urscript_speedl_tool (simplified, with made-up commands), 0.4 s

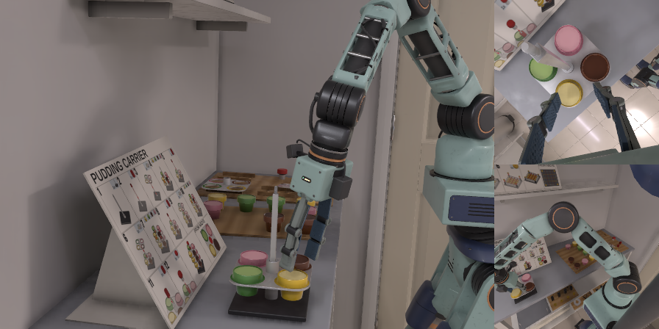R 109 360 974, -17 98 13, 63 1 77, 67. Base. Camera 474, 1 20 98, 100 -3 0

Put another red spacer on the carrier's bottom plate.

speedl(in_tool([0.072, 0.215, 0.004, -0.01, 0.03, 0.03]), a=5)
rq_move(131)
set_base([0.000, 0.000, 0.000])
